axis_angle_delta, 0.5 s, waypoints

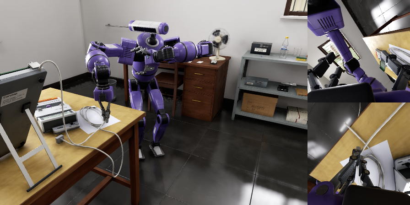R 714 -417 820, 5 1 -100, -20 -98 -2, 3. L 443 -195 1042, -71 -63 -33, 47 -5 -88, 128. Camera 1815 -474 1376, -88 26 -40, 28 96 1

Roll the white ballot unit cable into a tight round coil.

right position: -3.5 0.3 7.0; rotation: 0.84 -0.30 -0.45 6.8; gripper: 0.0
left position: 2.9 -2.0 1.2; rotation: 0.25 0.80 0.54 21.3
